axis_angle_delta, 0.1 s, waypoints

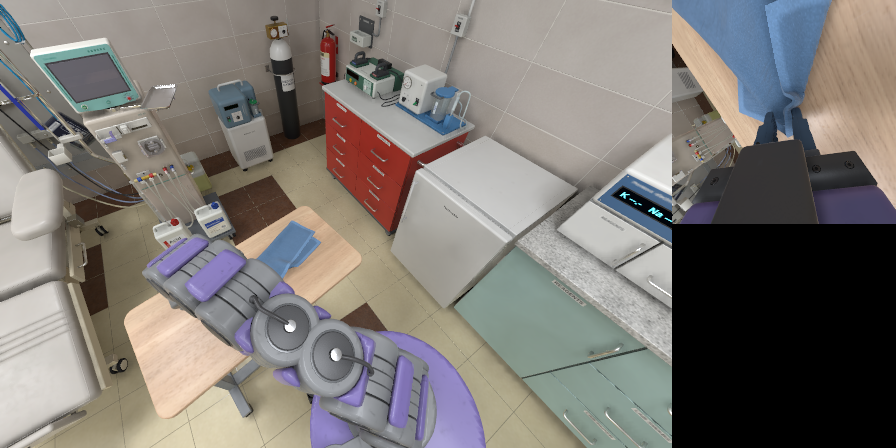R 540 312 882, 40 -19 -90, -91 4 -41, 25. Base. Head -22 52. Camera 43 117 1749, 57 -23 -79, -38 -93 0

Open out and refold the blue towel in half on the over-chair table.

position: -0.2 0.0 0.6; rotation: 0.75 0.52 -0.40 0.5; gripper: 4.2
base: 0.0 0.0 0.0
